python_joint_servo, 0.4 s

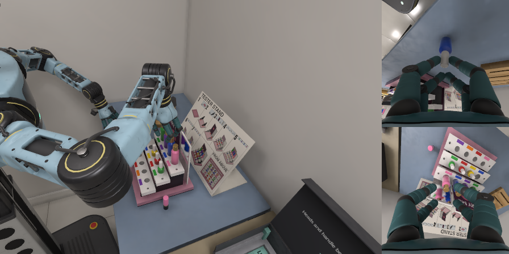R joints 113 67 -100 115 98 -90 -55, 453 -270 311, 15 3 -99, -20 98 0, 30, tips 18 -23 131, 19 23 131, -19 23 131, -19 -23 131. L joints 57 65 -89 125 54 -50 -73, 404 149 71, 28 -33 -90, 77 64 0, 12, tips 18 13 131, 19 -15 131, -19 -7 131, -19 6 132. Torso joints 811. Base. Camera 168 -742 767, 50 61 -61, 80 -59 7
right.servo_j([1.973, 1.176, -1.737, 1.999, 1.705, -1.572, -0.951])
right.gripper.move(0.030)
right.move_thumb(0.018, -0.023, 0.131)
right.move_index(0.019, 0.023, 0.131)
right.move_middle(-0.019, 0.023, 0.131)
right.move_ring(-0.019, -0.023, 0.131)
left.servo_j([0.997, 1.130, -1.551, 2.177, 0.942, -0.876, -1.270])
left.gripper.move(0.012)
left.move_thumb(0.018, 0.013, 0.131)
left.move_index(0.019, -0.015, 0.131)
left.move_middle(-0.019, -0.007, 0.131)
left.move_ring(-0.019, 0.006, 0.132)
torso.move(0.811)
base.move(0.000, 0.000, 0.000)

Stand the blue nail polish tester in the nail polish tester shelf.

left.servo_j([1.016, 1.137, -1.538, 2.198, 0.967, -0.900, -1.270])
left.gripper.move(0.000)
left.move_thumb(0.018, 0.000, 0.126)
left.move_index(0.019, 0.004, 0.123)
left.move_middle(-0.019, 0.009, 0.122)
left.move_ring(-0.019, -0.012, 0.121)
